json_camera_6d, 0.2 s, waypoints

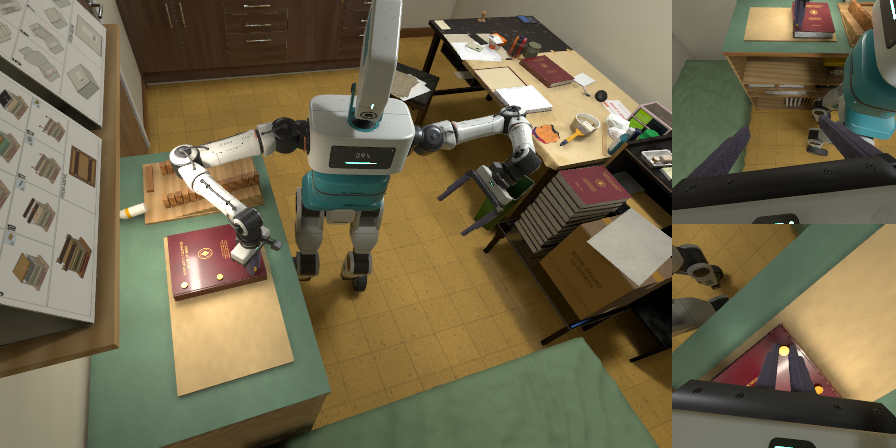R -270 144 1210, -13 58 80, -48 67 -56, 17. L 376 -30 1187, -66 58 49, -41 -81 41, 128. Base. Camera 1151, 12 -58 -80
{"right": {"position": [-0.270, 0.144, 1.210], "rotation": [0.869, 0.457, -0.192, -0.478, 0.673, -0.564], "gripper": 0.017}, "left": {"position": [0.376, -0.030, 1.187], "rotation": [-0.633, -0.069, -0.771, -0.413, -0.812, 0.411], "gripper": 0.128}, "base": [0.000, 0.000, 0.000]}

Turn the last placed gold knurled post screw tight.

{"right": {"position": [-0.270, 0.144, 1.210], "rotation": [0.872, 0.451, -0.190, -0.472, 0.674, -0.568], "gripper": 0.029}, "left": {"position": [0.375, -0.029, 1.187], "rotation": [-0.635, -0.068, -0.770, -0.414, -0.811, 0.414], "gripper": 0.128}, "base": [0.000, 0.000, 0.000]}
